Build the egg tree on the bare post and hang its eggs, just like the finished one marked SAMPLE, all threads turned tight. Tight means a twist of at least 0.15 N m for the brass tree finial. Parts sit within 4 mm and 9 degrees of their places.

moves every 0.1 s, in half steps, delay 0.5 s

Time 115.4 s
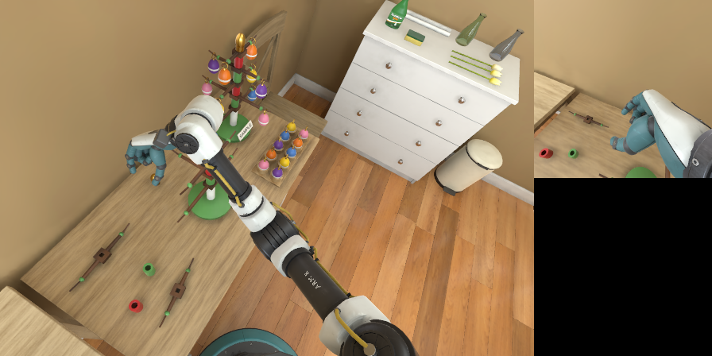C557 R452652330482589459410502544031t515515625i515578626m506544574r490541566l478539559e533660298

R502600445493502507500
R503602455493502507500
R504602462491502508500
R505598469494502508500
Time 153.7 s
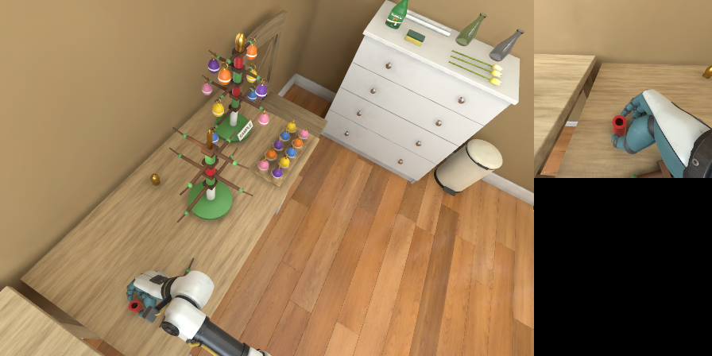C557 R449717272460582460429500570023t515520624i515572626m506543574r490540566l479539560e548684224

Rt501502500i501496499
Rt501506498i501493497m500500499r500500499l500500499
Rt501511497i501489496m500500497r500500497l500500497
R500490497t501513497i502489496
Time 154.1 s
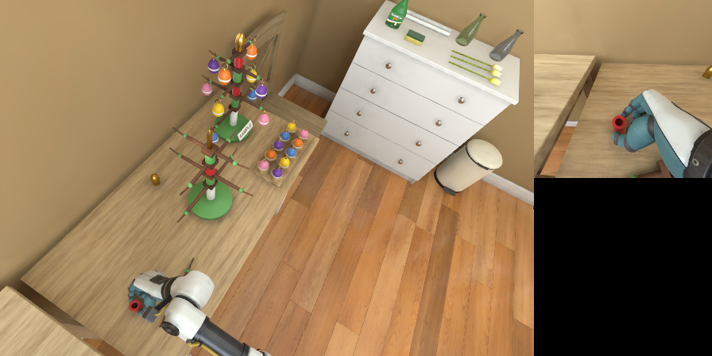C557 R449717272460582460429500570014t515524624i515564626m506543574r490540566l479539560e548684224

R500476497m500500497r500500497l501500497
R503454500m500500497r500500497l501501497
R507428507i501489497m500500497
R514412522500504500500m500500497r500500497l500500498
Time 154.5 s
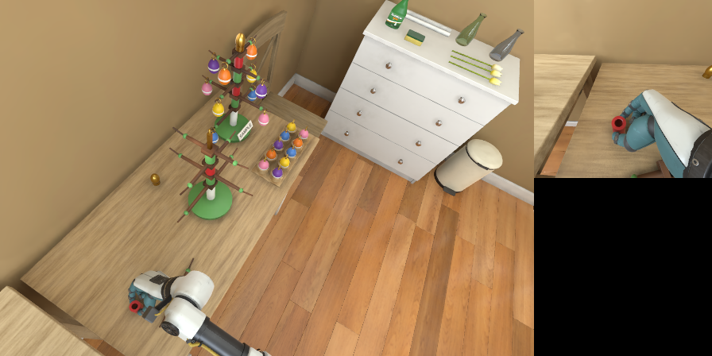C557 R449717273460582460429500570013t515524624i515562625m506543573r490540565l479539559e548684224

R527408543501510501500m500500497r499500497l500500498
R540412560501514501500
R547416571503516500500m500500497r500501498l500501498
R548418572503518500500
